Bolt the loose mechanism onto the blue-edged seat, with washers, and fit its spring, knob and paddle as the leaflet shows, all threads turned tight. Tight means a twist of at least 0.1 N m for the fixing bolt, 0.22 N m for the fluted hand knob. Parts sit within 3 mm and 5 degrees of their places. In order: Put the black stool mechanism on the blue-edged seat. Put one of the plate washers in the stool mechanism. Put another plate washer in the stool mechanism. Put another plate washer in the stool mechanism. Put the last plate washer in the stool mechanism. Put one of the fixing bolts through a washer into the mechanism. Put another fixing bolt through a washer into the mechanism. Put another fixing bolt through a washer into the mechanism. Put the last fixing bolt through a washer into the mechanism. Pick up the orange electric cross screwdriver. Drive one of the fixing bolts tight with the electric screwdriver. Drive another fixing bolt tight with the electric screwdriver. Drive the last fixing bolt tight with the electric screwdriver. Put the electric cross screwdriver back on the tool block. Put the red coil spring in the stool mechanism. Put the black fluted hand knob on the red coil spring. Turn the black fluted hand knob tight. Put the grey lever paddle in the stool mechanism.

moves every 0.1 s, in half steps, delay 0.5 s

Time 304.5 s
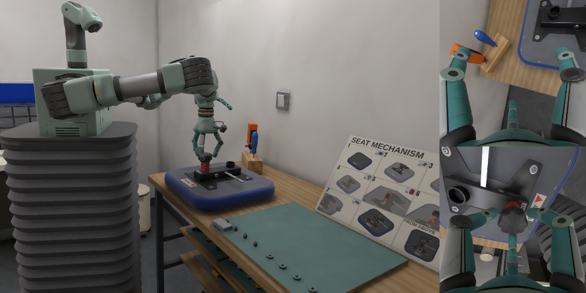C515 R488586540500600500409500459058t500463647i532518646m468518647e482510472 L496560612554581477463499407142t500582647i571459647m429459647e410546654

R496498497500350500500
R496498497500350500500
R496498497500352500500
R496498497500352500500
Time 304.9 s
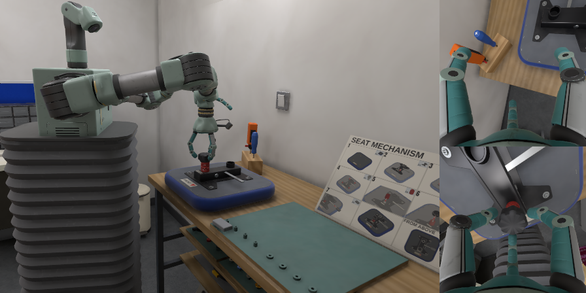C515 R488586540500600500464500407058t500463647i532518646m467518647e482508472 L496560612554581477463499407142t500582647i571459647m429459647e410546654

R499496498500358500500
R499496498500394500500
hold
R498498496
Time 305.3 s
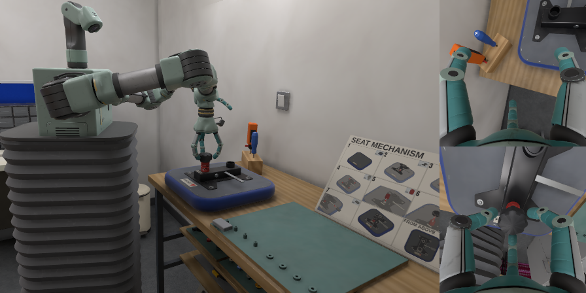C515 R488587540500600500540500408058t500463647i532518646m467518647e481506473 L496560612554581477463499407142t500582647i571459647m429459647e410546654

Rt500504500i497498500m504498500
Rt500505500i496498500
Rt500505500m504498500
Rt500505500i496498500m504498500
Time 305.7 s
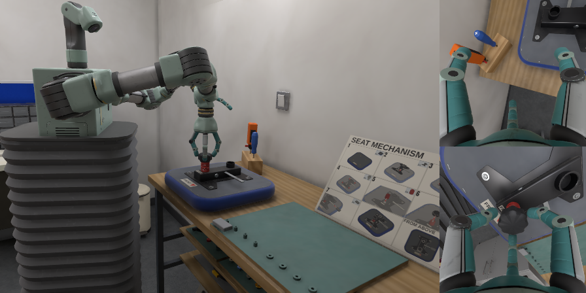C515 R488586540500600500591500459058t500463647i532518646m468518647e481504473 L496560612554581477463499407142t500582647i571459647m429459647e410546654

Rt500500499i496498501m504498500
Rt500499500i500500501m504498500
Rt500504499i497498499m504498499
Rt500510498i492495497m508495497
